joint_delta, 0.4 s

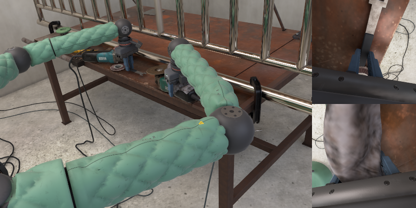R joints 87 21 -85 82 86 -79 -12, 901 66 37, 12 22 -97, 95 -30 5, 64. L joints 84 47 -79 70 83 -94 -66, 950 458 23, 0 0 -100, -100 -2 0, 18. Torso joints 438. Camera 81 -756 678, 55 66 -51, 72 -68 -11

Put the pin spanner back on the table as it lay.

R502501500502498500503490 L495499498500495505488516
